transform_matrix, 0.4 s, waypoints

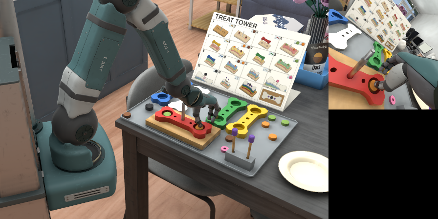R 509 147 65, 13 4 -99, 95 28 13, 33, tips 15 23 124, 24 71 126, 7 71 125. Base. Camera -29 -864 834, 30 79 -54, 94 -35 2
matrix: -0.281 0.951 0.129 0.509 0.960 0.278 0.036 0.147 -0.001 0.134 -0.991 0.065; gripper: 0.033; thumb: 0.015 0.023 0.124; index: 0.024 0.071 0.126; middle: 0.007 0.071 0.125
base: 0.000 0.000 0.000

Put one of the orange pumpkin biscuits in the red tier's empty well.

matrix: -0.260 0.957 0.131 0.506 0.966 0.257 0.039 0.136 0.003 0.137 -0.991 0.077; thumb: 0.015 0.023 0.125; index: 0.024 0.072 0.126
